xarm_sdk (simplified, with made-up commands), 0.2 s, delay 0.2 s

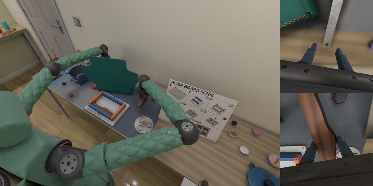R 738 -342 116, 1 0 -100, 1 -100 0, 55. L 1057 206 81, 1 0 -100, 37 93 0, 52. Base. Camera 22 -593 1039, 61 25 -75, 36 -93 -1
right.set_servo_cartesian([738.5, -342.1, 115.6, 179.9, -0.6, 0.5])
right.set_gripper_position(424)
left.set_servo_cartesian([1057.2, 205.9, 81.1, 179.8, 0.3, 158.2])
left.set_gripper_position(403)
base.move(0.0, 0.0, 0.0)

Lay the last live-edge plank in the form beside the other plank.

right.set_servo_cartesian([653.6, -324.0, 134.4, 180.1, -0.2, -16.8])
right.set_gripper_position(386)
left.set_servo_cartesian([1057.6, 206.1, 81.1, 179.8, 0.2, 158.2])
base.move(0.1, 0.0, 0.0)
